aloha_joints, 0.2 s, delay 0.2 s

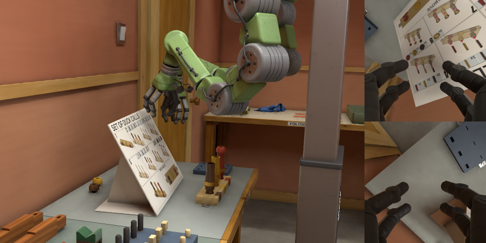R joints 15 -14 70 52 127 139 -39, 489 -306 1019, 0 0 -100, -87 50 0, 46, tips 18 -31 147, 18 31 147, -18 31 146, -18 -31 147. L joints -34 -18 58 87 131 133 43, 449 -50 1087, 31 -20 -93, 54 84 0, 48, tips 18 32 146, 18 -32 146, -18 -32 147, -18 32 147. Torso joints 847. Base. Camera -179 1417 1301, 34 -93 -15, -94 -35 3
[-0.600, -0.316, 1.008, 1.521, 2.278, 2.315, 0.744, 0.38, 0.018, 0.032, 0.146, 0.018, -0.032, 0.146, -0.018, -0.032, 0.147, -0.018, 0.032, 0.147, 0.260, -0.239, 1.225, 0.912, 2.210, 2.432, -0.672, 0.37, 0.018, -0.031, 0.147, 0.018, 0.031, 0.147, -0.018, 0.031, 0.146, -0.018, -0.031, 0.147, 0.847, 0.000, 0.000, 0.000]

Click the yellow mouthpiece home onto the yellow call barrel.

[-0.514, -0.239, 1.096, 1.399, 2.225, 2.429, 0.625, 0.39, 0.018, 0.032, 0.146, 0.018, -0.033, 0.147, -0.018, -0.032, 0.146, -0.018, 0.032, 0.147, 0.260, -0.233, 1.221, 0.908, 2.211, 2.430, -0.670, 0.37, 0.018, -0.032, 0.147, 0.018, 0.032, 0.147, -0.018, 0.031, 0.147, -0.018, -0.031, 0.147, 0.848, 0.000, 0.000, 0.000]
